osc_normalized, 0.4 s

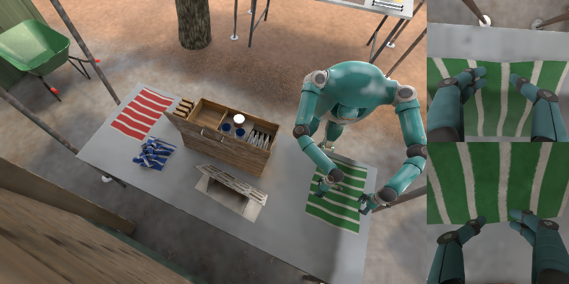R 602 -61 54, 0 0 -100, 99 -15 0, 40, tips 0 -29 145, 12 28 146, -12 28 146. L 632 184 44, 0 -1 -100, 99 -15 0, 40, tips 0 29 146, 12 -28 147, -12 -28 146. Base. Camera 1161 -510 1382, -46 -17 -87, -29 96 -3

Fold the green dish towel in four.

[0.000, 0.000, 0.000, 0.000, 0.000, 0.000, 0.36, 0.000, 0.000, 0.000, 0.000, 0.000, 0.000, 0.000, 0.000, 0.000, 0.000, 0.000, 0.000, 0.000, 0.000, 0.000, 0.36, 0.000, 0.000, 0.000, 0.000, 0.000, 0.000, 0.000, 0.000, 0.000, 0.224, -0.034, -0.001]
